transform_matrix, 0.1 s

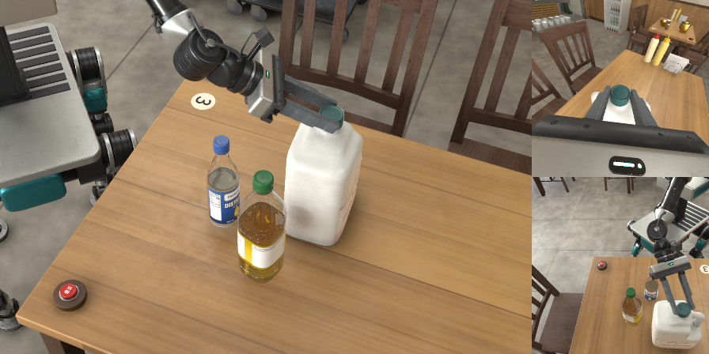R 644 560 286, 32 79 -52, 93 -37 0, 47. Camera 1453 68 1205, -59 27 -76, 39 92 2
matrix: 0.194 0.928 0.319 0.644 0.480 -0.373 0.794 0.560 0.856 -0.001 -0.518 0.286; gripper: 0.047

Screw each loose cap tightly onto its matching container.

matrix: 0.285 0.835 0.471 0.643 0.439 -0.551 0.710 0.560 0.852 0.004 -0.524 0.282; gripper: 0.037
